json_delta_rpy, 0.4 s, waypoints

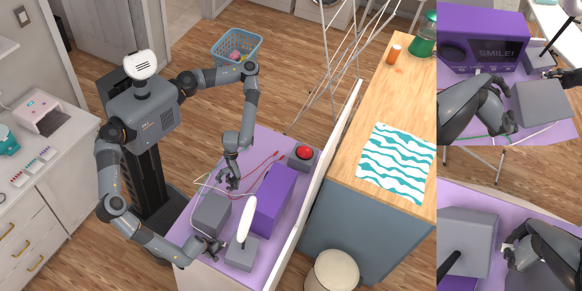R 601 -115 899, 9 93 -37, -13 -35 -93, 0, tips 21 43 116, 25 64 127, 6 44 75, -13 40 67. L 455 58 999, -18 -69 -70, -81 -30 51, 15, tips 17 -24 107, 26 -68 109, 6 -44 75, -13 -40 67. Base. Camera 1042 -642 2421, -42 47 -78, 74 67 1

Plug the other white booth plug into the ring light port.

{"right": {"position": {"x": 3.2, "y": 1.0, "z": -3.0}, "rotation": {"roll": 0.1, "pitch": -0.1, "yaw": -0.2}, "thumb": {"thumb_x": 1.4, "thumb_y": 7.2, "thumb_z": -3.3}, "index": {"index_x": -0.9, "index_y": -9.5, "index_z": -2.7}, "middle": {"middle_x": 0.0, "middle_y": 0.0, "middle_z": 0.1}, "ring": {"ring_x": -0.1, "ring_y": 0.1, "ring_z": 0.2}}, "left": {"position": {"x": 0.2, "y": -0.2, "z": -0.1}, "thumb": {"thumb_x": 0.2, "thumb_y": 0.5, "thumb_z": 0.2}, "index": {"index_x": -0.2, "index_y": -0.6, "index_z": -0.5}, "middle": {"middle_x": 0.0, "middle_y": 0.0, "middle_z": 0.1}, "ring": {"ring_x": 0.4, "ring_y": -0.1, "ring_z": 0.6}}, "base": {"forward": -0.1, "left": 0.0, "turn_left": 0.0}}
